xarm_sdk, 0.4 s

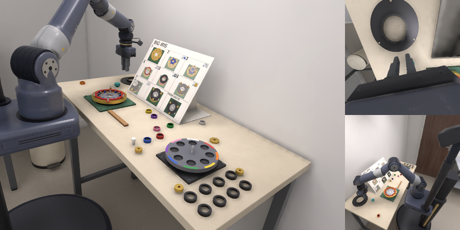R 551 297 88, 0 0 -100, 22 -98 0, 19. Base. Camera -102 -898 468, 59 68 -43, 78 -61 9
arm.set_servo_cartesian([551.5, 296.9, 87.6, 179.8, 0.3, 12.5])
arm.set_gripper_position(148)
base.move(0.0, 0.0, 0.0)

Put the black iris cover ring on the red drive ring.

arm.set_servo_cartesian([613.0, 315.5, 70.5, 179.9, 0.2, 2.3])
arm.set_gripper_position(596)
